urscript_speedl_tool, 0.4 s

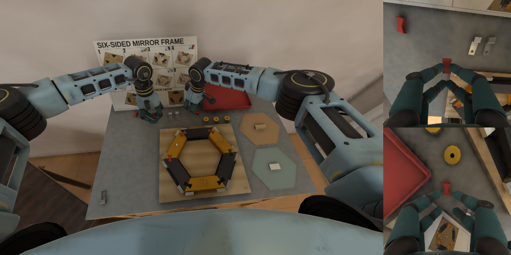R 7 549 454, -12 99 8, -55 0 -84, 22, tips 19 -19 131, 19 19 131, -19 19 131, -19 -19 131. L -160 513 368, 2 99 -12, 98 0 18, 5, tips 19 10 131, 19 -11 131, -19 -8 131, -19 4 131. Base. Head -5 58. Camera 586, 0 85 53, 100 0 0

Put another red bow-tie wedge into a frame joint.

speedl(in_tool([0.000, 0.000, 0.000, 0.00, 0.00, 0.00]), a=5) # right
rq_move(204) # right
set_thumb([0.000, 0.000, 0.000]) # right
set_index([0.000, 0.000, 0.000]) # right
set_middle([0.000, 0.000, 0.000]) # right
set_ring([0.000, 0.000, 0.000]) # right
speedl(in_tool([-0.219, 0.070, 0.025, -0.08, 0.02, -0.70]), a=5) # left
rq_move(255) # left
set_thumb([0.000, -0.014, -0.008]) # left
set_index([0.000, 0.024, -0.015]) # left
set_middle([0.000, 0.023, -0.015]) # left
set_ring([0.000, -0.023, -0.016]) # left
set_base([0.000, 0.000, 0.000])
set_head([0.00, 0.00])
